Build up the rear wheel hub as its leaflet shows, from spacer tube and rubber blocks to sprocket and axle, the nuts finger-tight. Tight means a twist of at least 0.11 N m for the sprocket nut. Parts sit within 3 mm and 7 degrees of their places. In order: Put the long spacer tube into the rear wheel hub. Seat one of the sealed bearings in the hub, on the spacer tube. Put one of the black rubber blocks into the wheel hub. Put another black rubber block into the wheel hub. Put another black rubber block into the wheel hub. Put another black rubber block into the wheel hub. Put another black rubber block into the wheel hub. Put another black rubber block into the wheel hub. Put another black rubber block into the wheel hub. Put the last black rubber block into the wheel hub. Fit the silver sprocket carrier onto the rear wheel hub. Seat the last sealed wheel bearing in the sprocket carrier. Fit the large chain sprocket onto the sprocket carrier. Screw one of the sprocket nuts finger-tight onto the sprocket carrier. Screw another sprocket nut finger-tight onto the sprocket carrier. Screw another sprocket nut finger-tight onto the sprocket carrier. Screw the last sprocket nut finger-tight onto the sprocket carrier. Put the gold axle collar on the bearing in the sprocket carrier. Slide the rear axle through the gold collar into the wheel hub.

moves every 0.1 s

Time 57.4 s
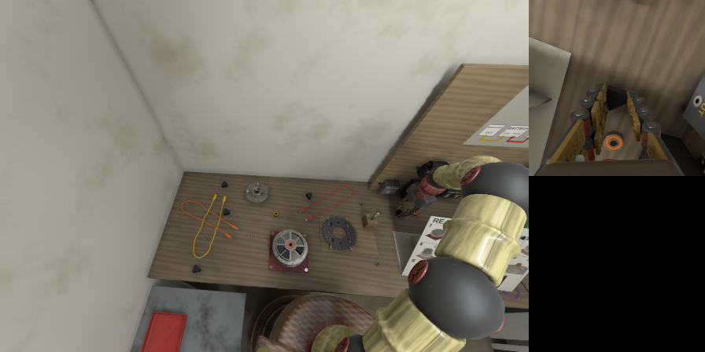C556 R661726360500600500475500597027e610584301

R481445493500499500500
R471445489
R460451484
R452459481499499501500
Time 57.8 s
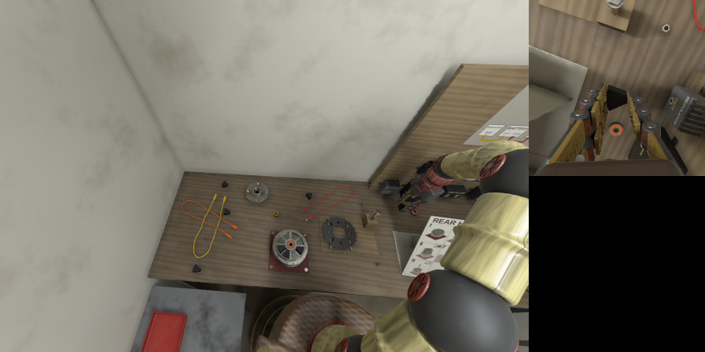C556 R650703356501600501474499596027e599565292

R446469479
R442476477
R440483476
R439488475499499501500
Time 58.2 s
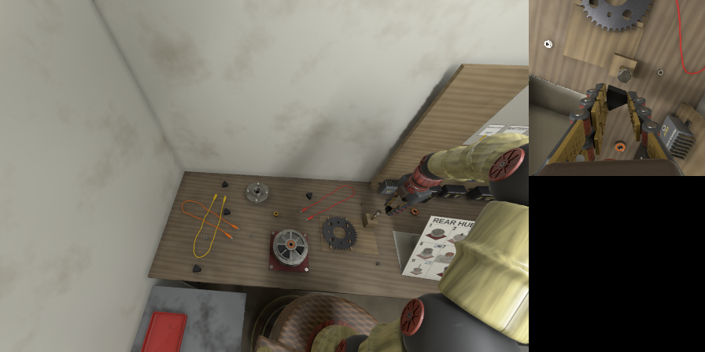C556 R626693347501600501473499596027e584551283

R438493475
R438497475499499501500
R439500475
R439501474
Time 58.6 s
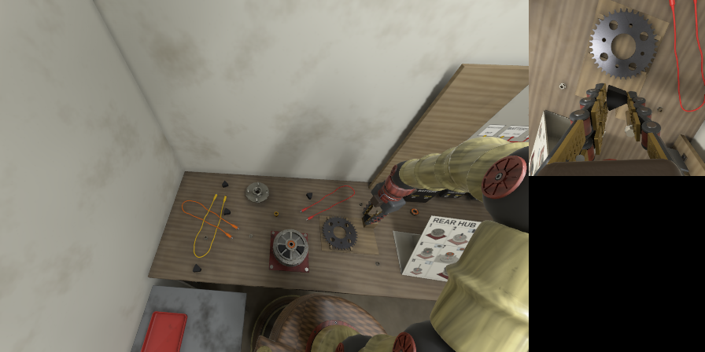C556 R600692337502600500472500596027e571543275

R439502474
R439504474500499501500
R439505475
R440505475499499502500
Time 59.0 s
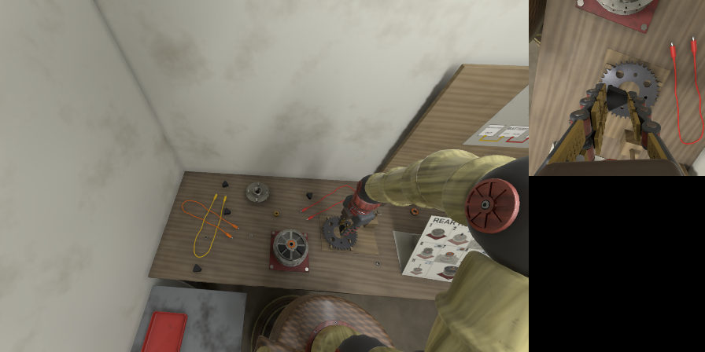C555 R574693327502600501471500596027e559539267

R440507474
R440509474500499502500
R441512475
R444514476
